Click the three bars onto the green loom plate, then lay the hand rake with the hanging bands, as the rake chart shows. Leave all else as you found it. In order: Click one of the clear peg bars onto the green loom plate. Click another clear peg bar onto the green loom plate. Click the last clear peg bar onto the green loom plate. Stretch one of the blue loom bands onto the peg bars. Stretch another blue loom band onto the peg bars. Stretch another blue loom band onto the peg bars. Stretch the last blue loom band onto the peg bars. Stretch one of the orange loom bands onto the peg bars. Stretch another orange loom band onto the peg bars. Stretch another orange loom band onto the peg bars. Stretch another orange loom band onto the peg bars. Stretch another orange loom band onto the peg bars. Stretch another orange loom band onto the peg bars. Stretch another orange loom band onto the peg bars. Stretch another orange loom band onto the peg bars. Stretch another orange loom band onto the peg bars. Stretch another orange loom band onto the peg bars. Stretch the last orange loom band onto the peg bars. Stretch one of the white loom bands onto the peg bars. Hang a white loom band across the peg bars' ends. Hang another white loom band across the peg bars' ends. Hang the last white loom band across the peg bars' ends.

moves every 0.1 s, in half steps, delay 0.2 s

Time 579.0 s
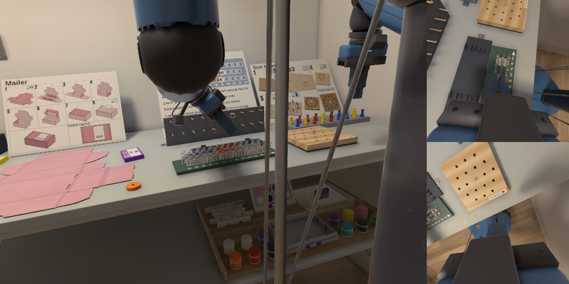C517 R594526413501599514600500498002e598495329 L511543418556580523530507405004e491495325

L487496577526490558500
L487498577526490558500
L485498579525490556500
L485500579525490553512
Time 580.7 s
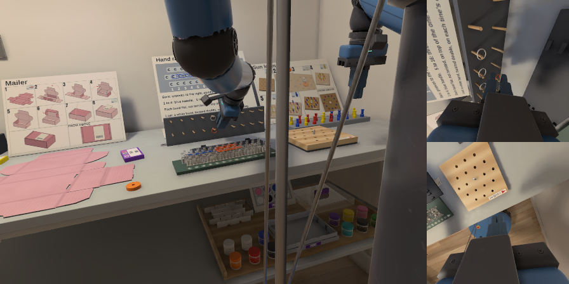C517 R594526413501599514600500498002e598495329 L503549461471574561510566425012e498492350

L495516513
L495518515
L495516515
L495514513501502501500
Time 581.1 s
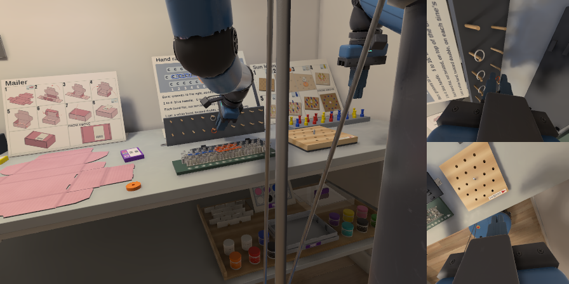C517 R594526413501599514600500498002e598495329 L502551463471574561510566425012e498491351

L495510510
L494514511
L493514510500500500497
L491516511
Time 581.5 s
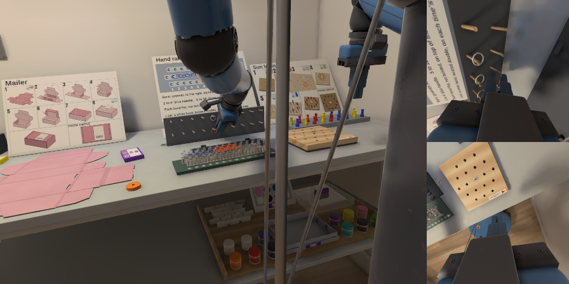C517 R594526413501599514600500498002e598495329 L502553465471573562509566426012e498491353

L500500500500500500510
hold
hold
hold
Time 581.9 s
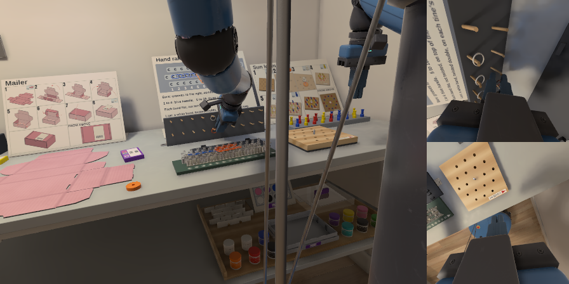C517 R594526413501599514600500498002e598495329 L501553465471573562509567426012e498491354

L503500497500500500497
L495486513503500500497
hold
hold
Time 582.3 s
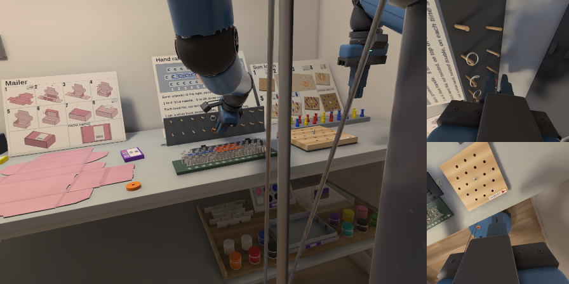C517 R594526412500599514600500498002e598495330 L502554463471573562509566426015e498491353

hold
L494484520
hold
hold
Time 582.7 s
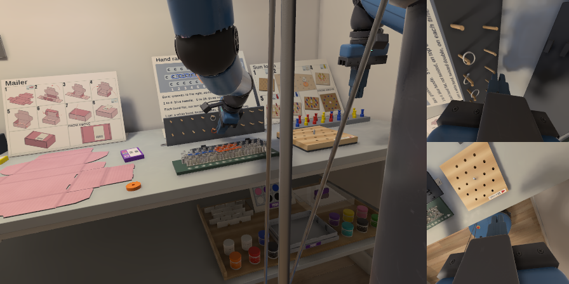C517 R594526412500599514600500498002e598495330 L502554463472574561508566425004e498491352

hold
hold
hold
L504490502
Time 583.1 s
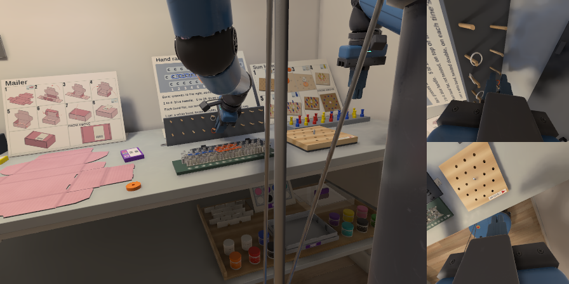C517 R594526413501599514600500498002e598495329 L501554465471573562509566426011e498491353

hold
L505498490
L505494490499500499503
L506490489
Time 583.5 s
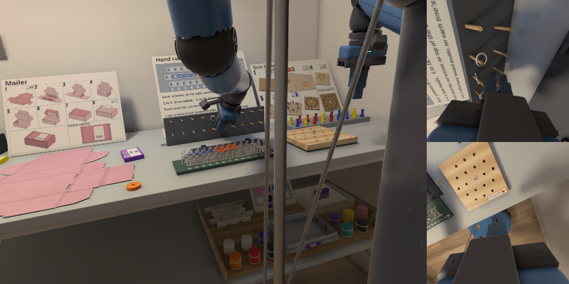C517 R594526413501599514600500498002e598495329 L501552466471573562509567426012e498491354

L506486486
L508482485
L509478483503500500503
L509472481503500500497
